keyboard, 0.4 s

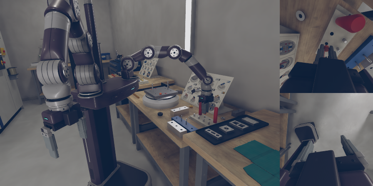R -237 282 417, 0 100 0, -50 0 -86, 94. L 419 469 981, 1 100 0, -80 1 -61, 19. Base. Camera 537, -2 30 95, 100 6 0

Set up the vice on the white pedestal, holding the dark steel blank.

L> a7 r89 w8 x19
